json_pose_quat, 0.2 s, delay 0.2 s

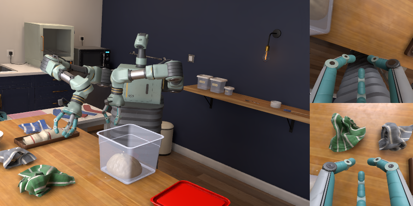R 589 -313 1047, 50 -26 -83, -81 -48 -33, 35, tips 0 -25 147, 22 13 146, -22 12 146. L 374 -111 1049, 5 -6 -100, 11 -99 7, 34, tips 0 25 147, 22 -12 147, -22 -13 146. Base. Camera 1942 76 1579, -97 1 -25, -1 100 9
{"right": {"position": [0.589, -0.313, 1.047], "rotation": [0.022, -0.809, 0.508, -0.295], "gripper": 0.035, "thumb": [0.000, -0.025, 0.147], "index": [0.022, 0.013, 0.146], "middle": [-0.022, 0.012, 0.146]}, "left": {"position": [0.374, -0.111, 1.049], "rotation": [0.032, 0.998, 0.056, 0.025], "gripper": 0.034, "thumb": [0.000, 0.025, 0.147], "index": [0.022, -0.012, 0.147], "middle": [-0.022, -0.013, 0.146]}, "base": [0.000, 0.000, 0.000]}

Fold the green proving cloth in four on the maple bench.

{"right": {"position": [0.588, -0.312, 1.028], "thumb": [0.000, -0.024, 0.147]}, "left": {"position": [0.373, -0.111, 1.031], "index": [0.021, -0.013, 0.146], "middle": [-0.021, -0.013, 0.146]}}
